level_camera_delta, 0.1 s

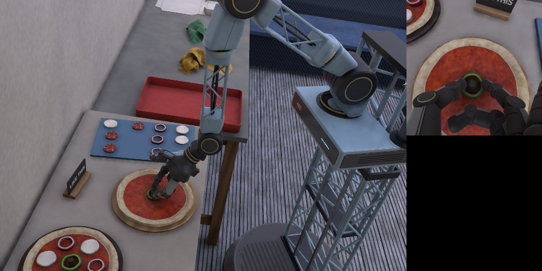R -28 1110 1077, -56 82 -6, -9 1 100, 28, tips 0 -28 176, 30 128 154, 0 24 181, -30 -25 119. Camera 1162, 7 62 78, 99 -12 0

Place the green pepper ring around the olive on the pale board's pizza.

R500500500500500500485t500505499i500501499m500495498r500500500
